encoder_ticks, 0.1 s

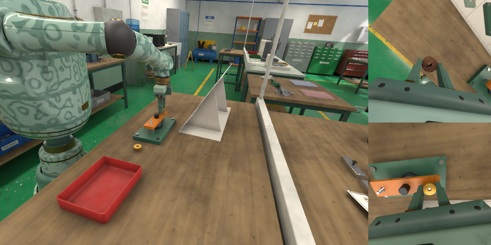R joints 99 -3 -112 73 -105 83 -120, 470 54 83, 0 -1 -100, 17 99 -1, 28. L joints 74 73 -74 126 93 -98 -81, 438 337 143, 33 8 -94, 25 -97 0, 35. Torso joints 355. Base. Camera 523 -742 425, 6 89 -46, 100 -4 6
3169,2013,774,2882,855,2993,684,28,2885,2875,1207,3486,3107,929,1123,35,355,0,0,2048

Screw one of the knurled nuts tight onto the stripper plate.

3156,2017,791,2881,834,3009,1023,19,2885,2876,1208,3487,3108,929,1123,25,355,0,0,2048
